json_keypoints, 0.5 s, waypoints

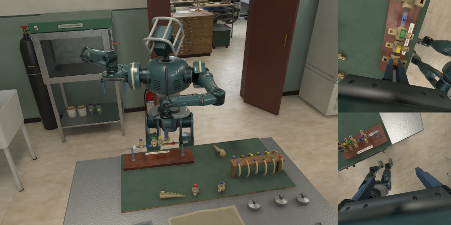R 289 -300 415, 0 0 -100, 0 -100 0, 110. L 429 -1 194, 1 -1 -100, -99 -15 0, 9. Base. Camera 1748 76 1079, -87 -4 -49, -2 100 -3
{"right": {"points": [288.7, -300.4, 534.5, 288.8, -235.3, 414.6, 288.7, -365.3, 414.5]}, "left": {"points": [428.6, 0.2, 313.6, 415.0, -3.4, 193.6, 443.8, 0.9, 193.7]}, "base": [0.0, 0.0, 0.000]}

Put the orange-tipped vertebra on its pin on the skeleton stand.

{"right": {"points": [288.4, -300.3, 534.8, 288.6, -235.2, 414.8, 288.5, -365.2, 414.8]}, "left": {"points": [427.6, -0.3, 302.0, 419.2, -2.8, 181.9, 439.1, 0.3, 182.2]}}
